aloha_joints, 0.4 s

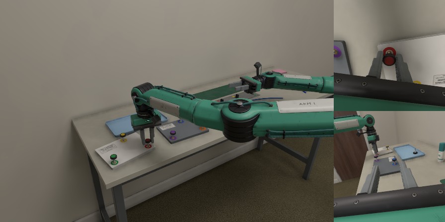R joints 63 10 -67 63 -35 35 -87, 735 156 147, 17 99 0, 99 -17 1, 40. L joints 76 49 -68 34 76 -89 -28, 696 662 41, 0 -1 -100, 20 98 -1, 25. Torso joints 563. Camera -41 1001 590, 77 -45 -46, -52 -85 -3
[1.335, 0.849, -1.185, 0.586, 1.321, -1.552, -0.492, 0.22, 1.094, 0.183, -1.161, 1.091, -0.611, 0.607, -1.515, 0.36, 0.563]

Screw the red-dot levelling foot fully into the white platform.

[1.355, 0.862, -1.252, 0.605, 1.374, -1.535, -1.360, 0.21, 1.099, 0.184, -1.163, 1.095, -0.612, 0.604, -1.508, 0.36, 0.560]
